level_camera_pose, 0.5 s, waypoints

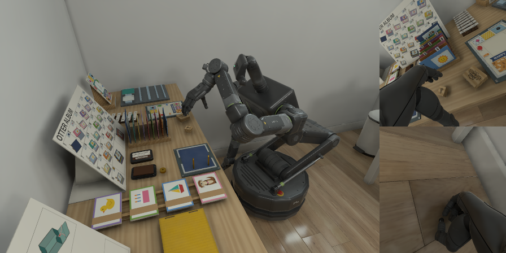R 190 1417 1384, 14 99 -9, -82 17 55, 5, tips 18 33 106, 18 62 108, 6 44 74, -10 40 66, -22 39 60. L 2 523 968, -3 100 5, 93 1 35, 96, tips 15 12 123, 21 -106 124, 4 -106 125, -13 -107 122, -28 -104 102. Base. Camera 1419, -3 54 84, 100 5 0
R547854596514599491418517555005t500500500i500500500m500500500r500500500l500500500 L500631492497600505593501535096t500500500i500500500m500500500r500500500l500500500 B500500500

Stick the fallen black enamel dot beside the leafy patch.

R548855596514599491418517555005t500499500r500501500
